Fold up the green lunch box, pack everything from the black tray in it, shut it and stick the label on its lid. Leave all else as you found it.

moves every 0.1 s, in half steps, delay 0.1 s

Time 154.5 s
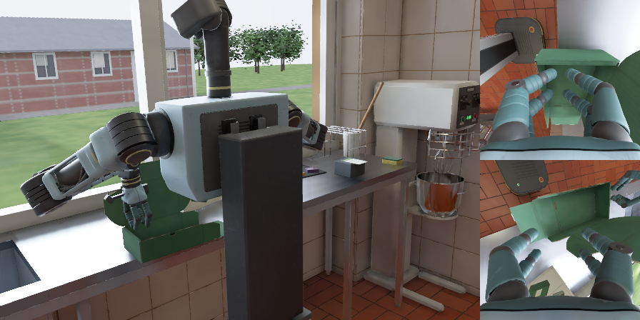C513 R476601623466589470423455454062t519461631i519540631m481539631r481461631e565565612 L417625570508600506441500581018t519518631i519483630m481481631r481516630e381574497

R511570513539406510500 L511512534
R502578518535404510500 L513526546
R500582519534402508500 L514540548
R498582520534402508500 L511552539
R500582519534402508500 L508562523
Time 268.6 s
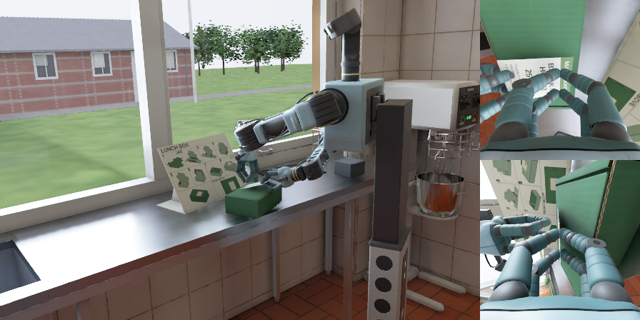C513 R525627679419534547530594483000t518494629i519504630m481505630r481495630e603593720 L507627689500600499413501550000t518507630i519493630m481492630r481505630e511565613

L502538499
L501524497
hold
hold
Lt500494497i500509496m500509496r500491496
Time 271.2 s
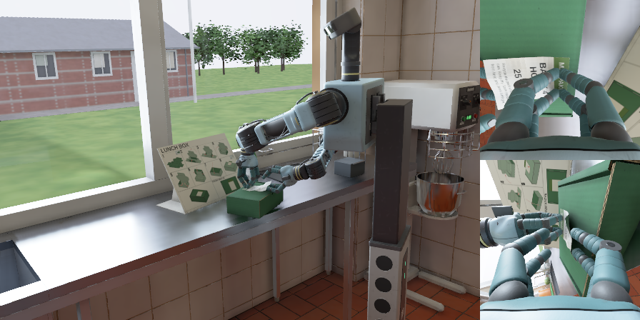C513 R530625676419534547529594483029t518477631i519523631m481526631r481477631e604594719 L507632689500600499413500550000t518504631i519494631m481493631r481504630e512566614

Rm500496500
Rm500498500
R501500497
hold
hold
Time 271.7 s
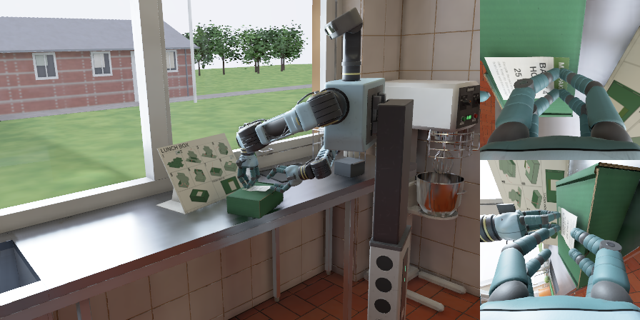C513 R533625675419534547530594483029t518477631i519523631m481522631r481477631e605595719 L507632689500600500413500550000t518504631i519494631m481493631r481504630e512566614

hold
hold
R497500499
R497502499
hold
R497500499
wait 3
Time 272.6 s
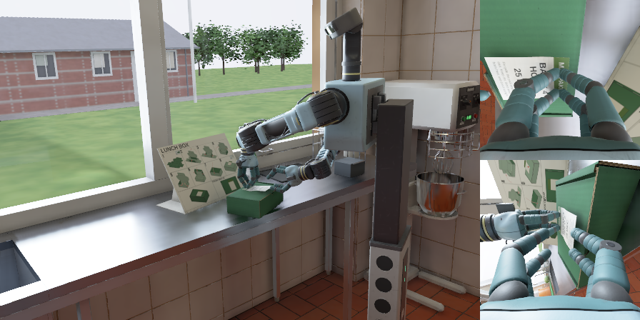C513 R532625674419534547530594483029t518477631i519523631m481522631r481477631e605595719 L507632689500600500413500550000t518504631i519494631m481493631r481504630e512566614

R528500535501500504500e521484537 L501490496
R555498572502500506500 L508474493
R578498603504500507500 L528466482
R589496610504500507500 L550470473
R591496611504500507500 L551494470
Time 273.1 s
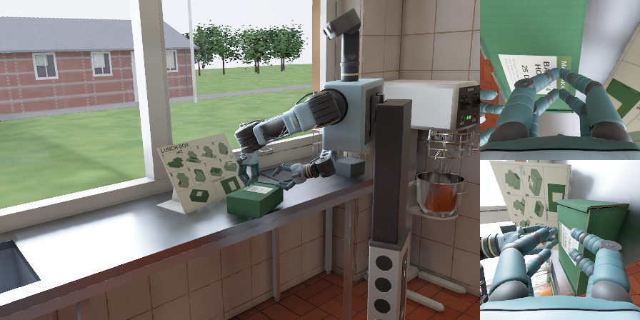C513 R542625688417531547527595484029t518477631i519523631m481522631r481477631e615589731 L510628688500600500413500550000t518505631i519494632m481493631r481504630e510566611

R588496608504500507500 L539520477
R577498599504502507500 L518534486
R563498582504502507500e570434540 L506534494
R541498554 L501524496t500492496i500514493m500511495r500489495
L501510496t500497498i500506497m500503498r500497498
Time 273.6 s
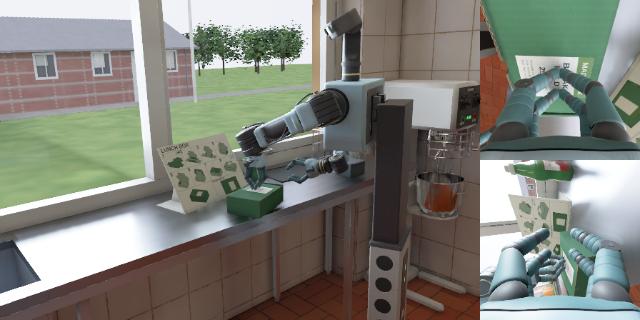C513 R557624707416526547522597487029t518478631i519523631m481522631r481477631e632574742 L515632685500600500413500549000t518505631i519494631m481493631r481504630e510569609

L504490494t500493497i500511495m500509496r500491496
R502500499 L510472491t500489495i500517491m500515492r500485492
L529468480
L549476469t500488495i500518491m500516492r500484492
L549500469
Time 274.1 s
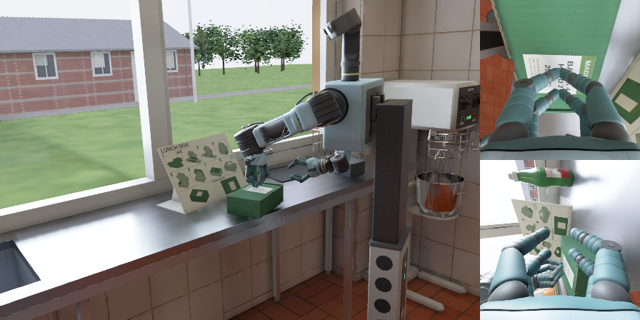C513 R558624709416526548522597487029t518478631i519523631m481522631r481477631e633573743 L519628683500600500413500550000t518505631i519494631m481493630r481504630e509568607

L533520479r500485492
L515532489
L505534496
L501524497t500492496i500514493m500511495r500489494
Lt500498498i500506497m500503498r500497498
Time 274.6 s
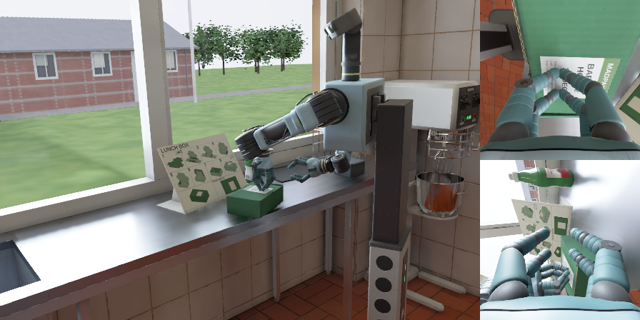C513 R558624709416525548522597487029t518478631i519523631m481522631r481477631e633573742 L523632680500600500413500550000t518504631i519494631m481493630r481504630e510570605

Lt500494497i500512495m500509496r500491496
Lt500489495i500517491m500515493r500485492
hold
Li500518491m500516492
Lr500485492
hold
L498486494t500492496i500514493m500512494r500489494
L494444487t500508500i500496499m500495499r500506500
L480416465504500499500t500521501i500476501m500477501r500526501
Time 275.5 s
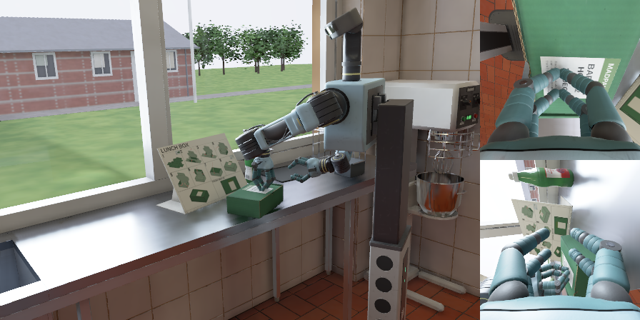C513 R558624709416526548522597487029t518477631i519523631m481522631r481477631e633574743 L522630680500600500413500550000t518506630i519494631m481493630r481505630e509570605

L462416428507500496500t500526501i500469500m500470501r500532501
L447434397509500495500t500525501e457470384
L435454378510500492500e465470362
L431464373510500492500t500508499e479472353
L428468372510502492500
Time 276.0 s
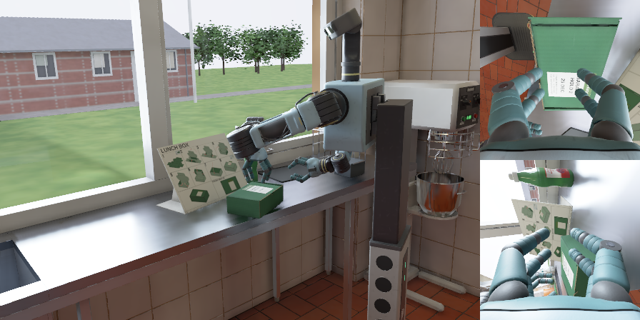C513 R558624709416526548522597487029t518477631i519523631m481522631r481477631e633574743 L513618664502600506413499549055t518535632i519464631m481464631r481535631e502564582

L429470374508502493500i500499500m500499500
L431470375508500493500
L436472384509500495500
L443476397509500495500
L458482423
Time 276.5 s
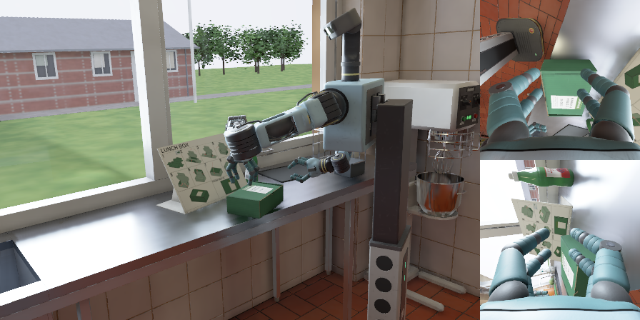C513 R558624709416526548522597487029t518478631i519523631m481522631r481477631e633574743 L499612640507599513413499550058t518537631i519463631m481463631r481537631e505558554

L477490455
hold
L498498494
L501498497500500500500
hold
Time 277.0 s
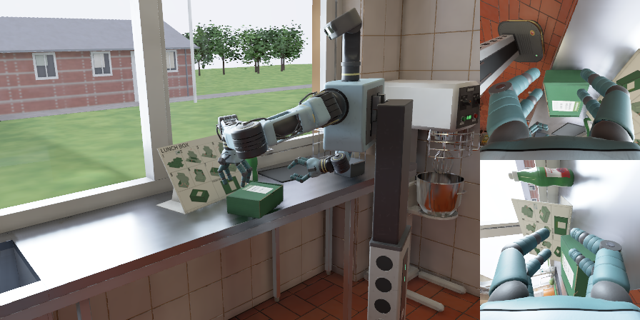C513 R558624709416526548522597487029t518478631i519523631m481522631r481477631e633574743 L495610632508599515413500550058t518537631i519463631m481463631r481537631e507556549

hold
hold
L502500499
hold
hold
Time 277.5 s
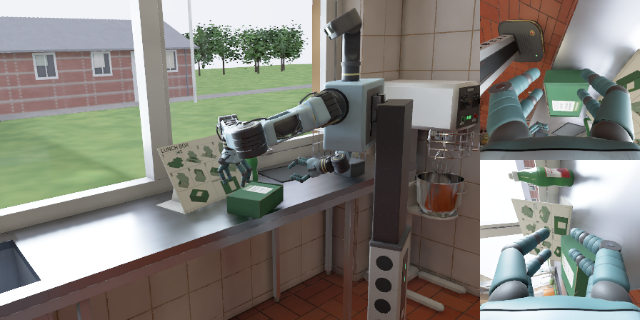C513 R558624708416526548522597487029t518478631i519523631m481522631r481477631e633574743 L495610632508598515413500550058t518537631i519463631m481463631r481537631e507556549

hold
hold
hold
hold
hold
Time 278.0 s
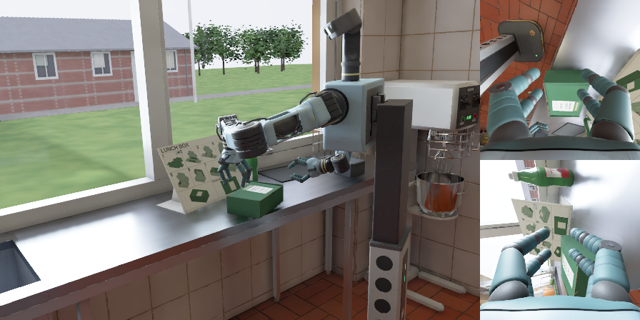C513 R558624708416526548522597487029t518478631i519523631m481522631r481477631e633574742 L495610632508598515413500550058t518537631i519463631m481463631r481537631e507556549

done
